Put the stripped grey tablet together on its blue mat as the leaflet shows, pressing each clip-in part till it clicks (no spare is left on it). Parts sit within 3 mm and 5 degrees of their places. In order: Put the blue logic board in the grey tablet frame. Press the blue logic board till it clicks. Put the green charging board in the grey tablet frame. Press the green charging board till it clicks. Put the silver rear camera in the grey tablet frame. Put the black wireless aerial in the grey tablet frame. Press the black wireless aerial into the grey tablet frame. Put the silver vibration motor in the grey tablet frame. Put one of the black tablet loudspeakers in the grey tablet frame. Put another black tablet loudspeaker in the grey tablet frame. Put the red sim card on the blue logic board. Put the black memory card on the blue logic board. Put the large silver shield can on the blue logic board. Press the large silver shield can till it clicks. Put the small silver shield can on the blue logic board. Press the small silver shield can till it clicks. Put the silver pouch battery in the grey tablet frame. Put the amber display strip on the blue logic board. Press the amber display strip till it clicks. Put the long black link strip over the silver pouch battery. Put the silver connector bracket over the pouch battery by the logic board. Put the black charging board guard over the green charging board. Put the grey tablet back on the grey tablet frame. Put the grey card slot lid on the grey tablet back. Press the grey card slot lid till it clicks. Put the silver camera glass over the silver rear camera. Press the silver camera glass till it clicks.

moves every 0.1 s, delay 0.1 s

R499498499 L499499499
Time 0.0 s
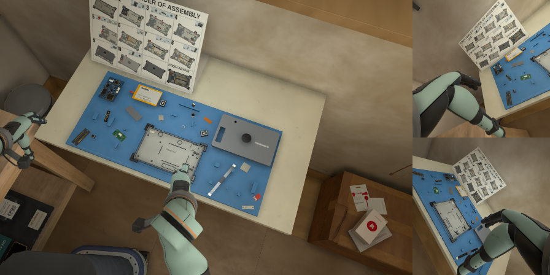C569 R491680279500600500508500600081t513490603i518589604m503590605e506656187 L398681313500600500493500400080t513510603i518411604m503410605e322645286

B502496497
B507487488
B513475476
B519463465
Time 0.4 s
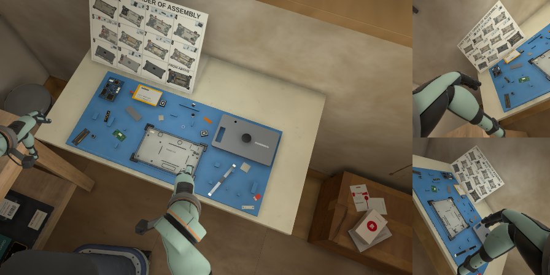C569 R498678277501600500512500599081t513490603i518589604m503590605e512656186 L406680314501600500489500401080t513510603i518411604m503410605e331645291

R508503501 L508500501 B523454457
B525449452
B526447450
B525448451
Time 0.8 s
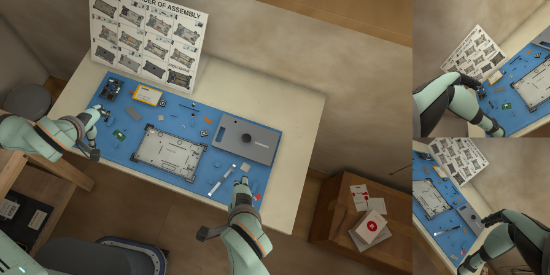C569 R533680270499600500525500597081t513490603i518589604m503590605e532656176 L448681319500600500475500403080t513510603i518411604m503410605e368645306

B523454455
B519462463
B514472474
B508485486
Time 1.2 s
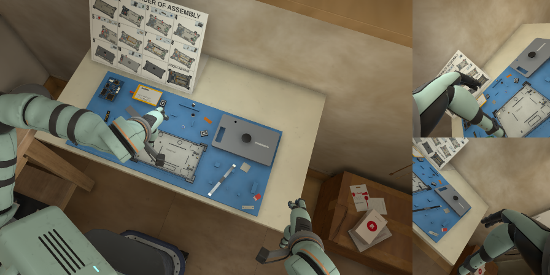C569 R559680258499600500536500593081t513490603i518589604m503590605e546656166 L480681317499600500464500407080t513510603i518411604m503410605e397645314

hold
hold
hold
hold
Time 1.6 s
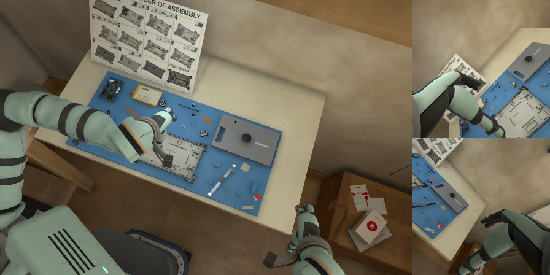C569 R558679258500600500537500593081t513490603i518589604m503590605e547656165 L479680317500600500463500407080t513510603i518411604m503410605e399645315

hold
hold
hold
hold
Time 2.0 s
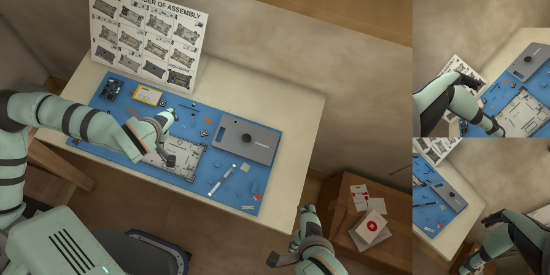C569 R560680258499600500537500593081t513490603i518589604m503590605e547656165 L481681317500600500463500407080t513510603i518411604m503410605e400645315

hold
Li499500500m500506500
Li498500500m500528495
Li496500500m501547477
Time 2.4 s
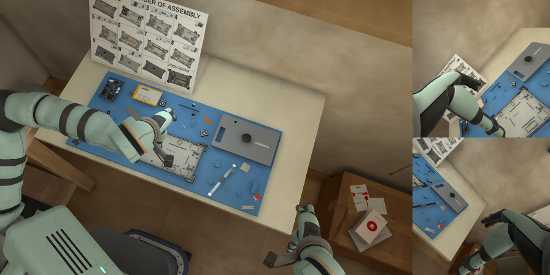C569 R559679258500600500537500593081t513490603i518589604m503590605e547656165 L480681317500600500463500407080t513510603i517411604m503415605e399645314

Li496500500m502543464
Lm503524467
hold
Lm500502492
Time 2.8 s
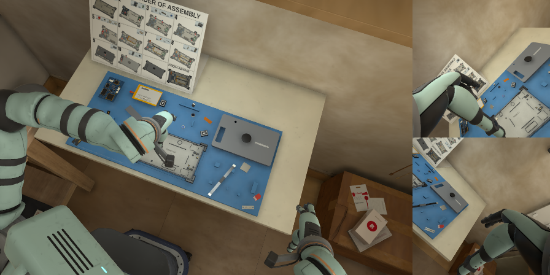C569 R559680258500600500537500593081t513490603i518589604m503590605e547656165 L481681317500600500463500407060t513511603i513412604m505463568e399645315

Lm500501495
L498500500t500498501i500503501m500500496
L494503506t500492501i500508499
L487507514t500490498i500512493
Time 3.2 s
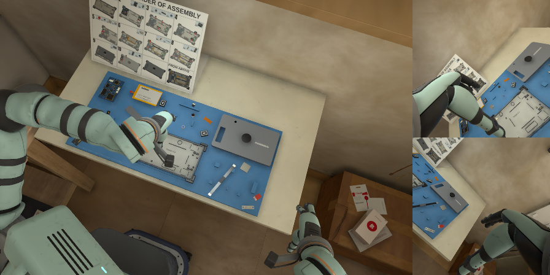C569 R559680258500600500537500593081t513490603i518589604m503590605e547656165 L480681318500600500463500407056t513509604i513416605m505464562e399646315

L479513524t500488494i500512489
L473518532500501500500i500510488
L470521537i500510492
L470522538t497502492i501510497
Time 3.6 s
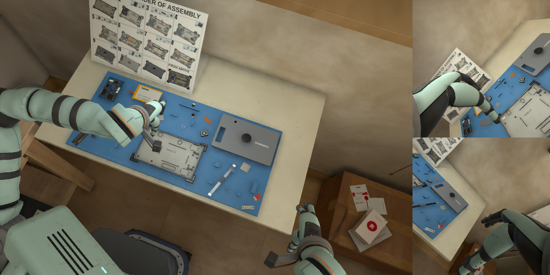C569 R559680258500600500537500593081t513490603i518589604m503590605e547656165 L471688330500600500462500407031t516491604i513431593m505463562e390652320

L470522537i501509499
L469521537t499501488i501510500
L469522538500501500500t499494492i500505500
L469522538t500490495i500504500
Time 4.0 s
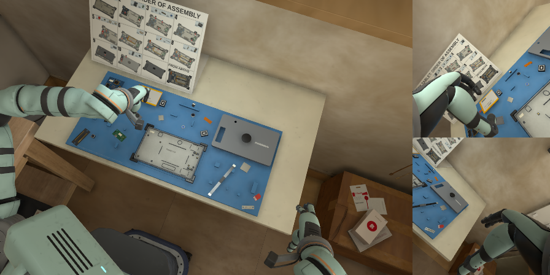C569 R559680258500600500537500593081t513490603i518589604m503590605e547656165 L459698347500600500462500407027t513492594i514443592m505464562e377663324

L469522538t500490497i500502500
L469522538t501490499
L469522538t501494500i501502499
L469522538501500499500t501494498i502509496m500500499
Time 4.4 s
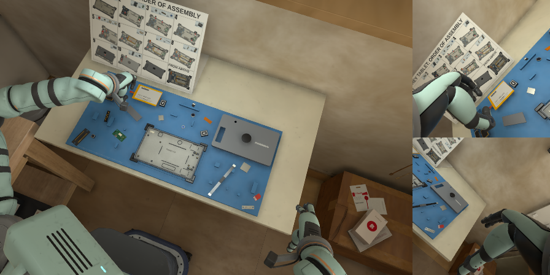C569 R559680258500600500537500593081t513490603i518589604m503590605e547656165 L446709365500600499461499408013t514480591i514445592m505464562e366673324

L470522538501501499500t500499500i500501500m500500501
L470522538t500498500i499498501m500500501
L470522537t501496499i500502500m500500499
L471522535t501498500i500498500m500499500
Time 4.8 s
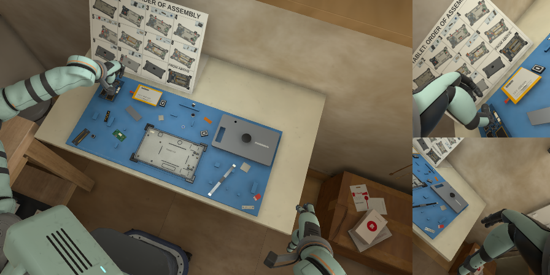C569 R559679258500600500537500593081t513490603i518589604m503590605e547656165 L433719382500600499460500408008t514477590i515447591m505464563e360681323

L477522529
L484523521t500501501i499497501m500500501
L491523511501500500500
L496523504
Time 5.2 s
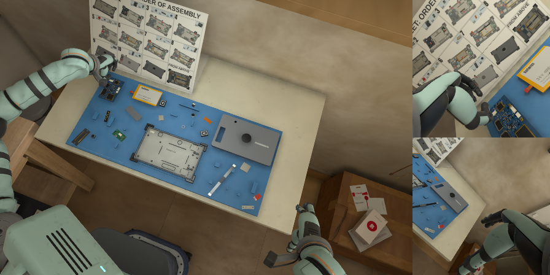C569 R559679258500600500537500593081t513490603i518589604m503590605e547656165 L424732395500600500460500408008t515475590i515446591m505463563e359689324

L499521500
L500517499
L500509499
hold
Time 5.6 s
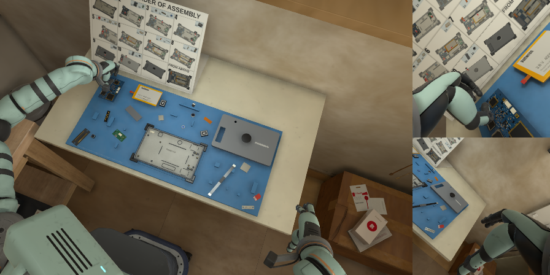C569 R559679258500600500537500593081t513490603i518589604m503590605e547656165 L424739395500600500460500408008t515475591i515446592m505463563e359693323

hold
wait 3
L499497498
hold
hold
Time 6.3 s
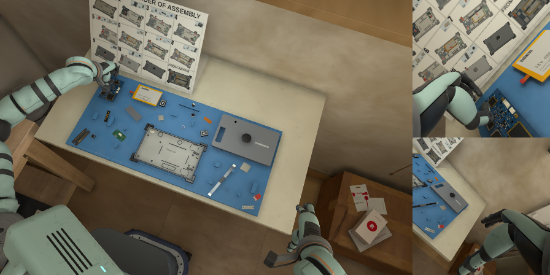C569 R559679258500600500537500593081t513490603i518589604m503590605e547656165 L424739395500600500460500408008t515475591i515446592m505463563e359693323

hold
L501503498500498500500
L503507497500496500500
L503509498500497500500
L501510499
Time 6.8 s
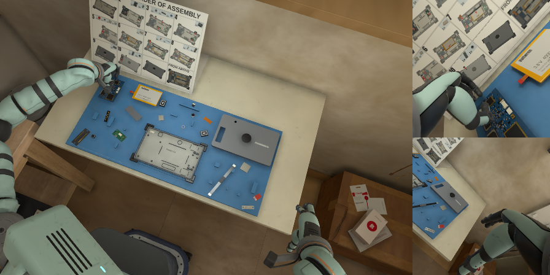C569 R559679258500600500537500593081t513490603i518589604m503590605e547656165 L424741394500600500463500407008t515475591i515446592m505463563e359694324

L500508499
L499504499
L499501499
hold
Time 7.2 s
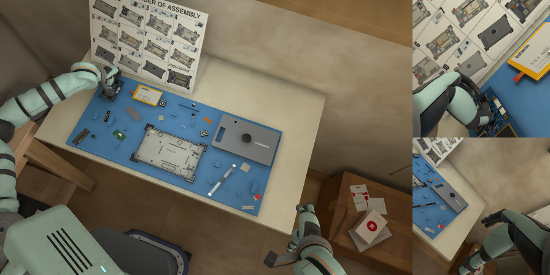C569 R559679258500600500537500593081t513490603i518589604m503590605e547656165 L425745394500600500464500407008t515475590i515446592m505463563e360695324

Lt500497500i501503500
Lt500495500i501505500
hold
Li500505500
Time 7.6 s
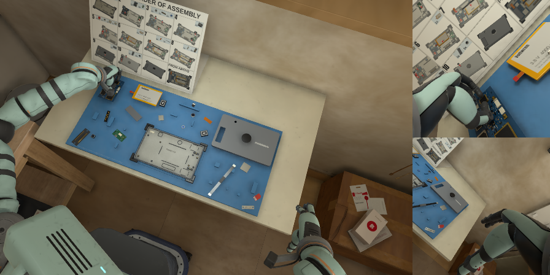C569 R559680258500600500537500593081t513490603i518589604m503590605e547656165 L425745394500600500464500407005t515473590i515448592m505463563e360696324

Lt500501499i500502499
Lt500498498i500504497m500500498
Lt500496497i501506496m500500497
hold
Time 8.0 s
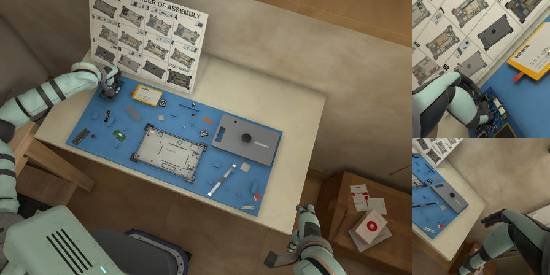C569 R559680258500600500537500593081t513490603i518589604m503590605e547656165 L425745394500600500464500407004t515473590i515449591m505463561e360696324

Lt501494498m500500497
L499496499
L499493499m500500497
L499490499
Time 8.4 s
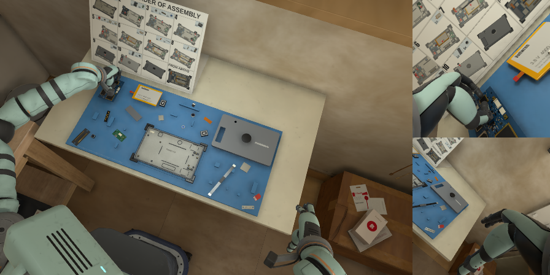C569 R559680258500600500537500593081t513490603i518589604m503590605e547656165 L425744394500600500464500407004t515474590i515449591m505463558e360695324

L499490499
L500493499m500500498
hold
hold
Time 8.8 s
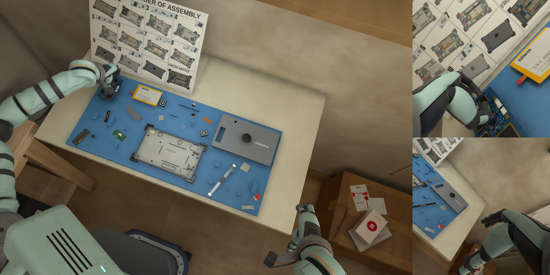C569 R559679258500600500537500593081t513490603i518589604m503590605e547656165 L425741394500600500464500407004t515474590i515450591m505463556e360694324

Li501506498m500500498
L500498498
L503494493
L508490487t500493497m500499499
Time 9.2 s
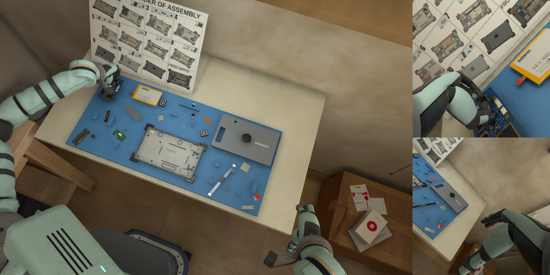C569 R559679258500600500537500593081t513490603i518589604m503590605e547656165 L425741394500600500464500407004t515474591i515450592m505463554e360694324

L516492475
L524495464
R500499499 L529497458500501500500
L531498456
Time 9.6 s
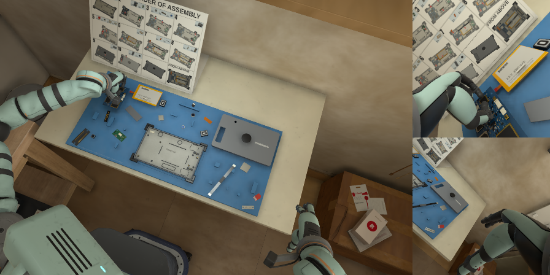C569 R559679258500600500537500593081t513490603i518589604m503590605e547656165 L435739379500600501463501407005t515474591i515450592m505462553e359692324

L531499455499501500500
L531499455
L531498456499501500500
L531498455499502500500
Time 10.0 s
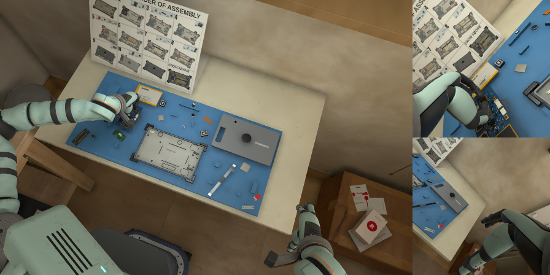C569 R559680258500600500537500593081t513490603i518589604m503590605e547656165 L449739360500600500462500407005t515474591i515450592m505462553e365692326

L531499455
L529499458500501500500
L524501464
L519504472
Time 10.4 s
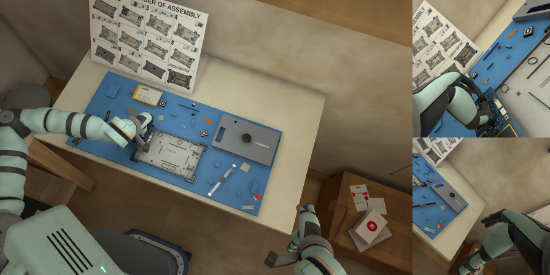C569 R559680258500600500537500593081t513490603i518589604m503590605e547656165 L461739341500600501461501408005t515474591i515450592m505462553e377692328

L510508484
L502511494499501500500
L499508498
hold
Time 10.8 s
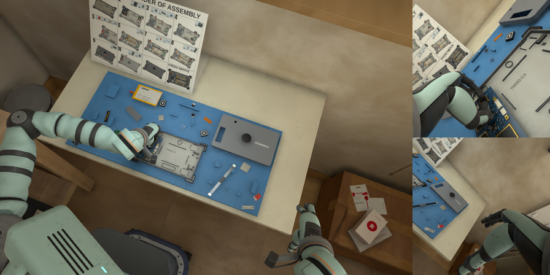C569 R559680258500600500537500593081t513490603i518589604m503590605e547656165 L464744337500600500460500408005t515474591i515450592m505462553e380695328

hold
hold
L499501500501498500500
L499504500501497500500
hold
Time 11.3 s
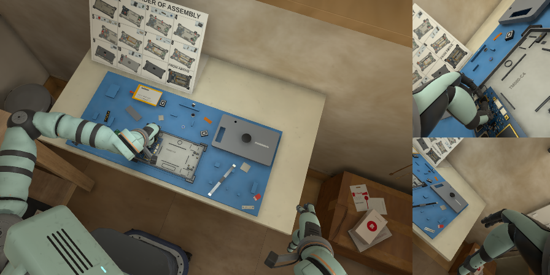C569 R559680258500600500537500593081t513490603i518589604m503590605e547656165 L464745337500600500462500408005t515474591i515450592m505462553e381696328

Lt500495498i501504498
Lt500498499i500502499
Lt500501500i500499500
Lt500502500
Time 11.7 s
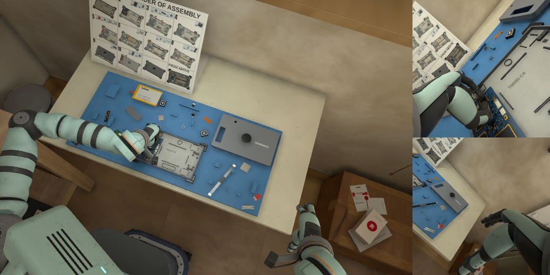C569 R559680258500600500537500593081t513490603i518589604m503590605e547656165 L464745337500600500463500407005t515474590i515450592m505462553e381696328

Lt500503500i500497500
hold
L499499499t500502500i499497500
Lt500502500
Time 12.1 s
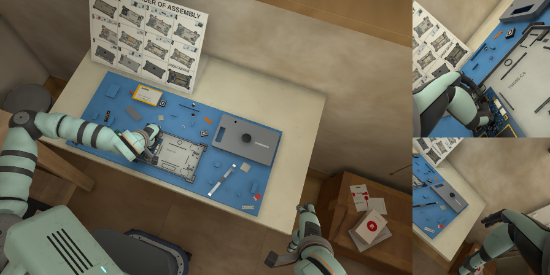C569 R559680258500600500537500593081t513490603i518589604m503590605e547656165 L464745337500600500463500407008t515476590i515447592m505462553e381696328

hold
L499497499t500501501
L499494499t500501501
L499493500t500499500
L499493500m500501504
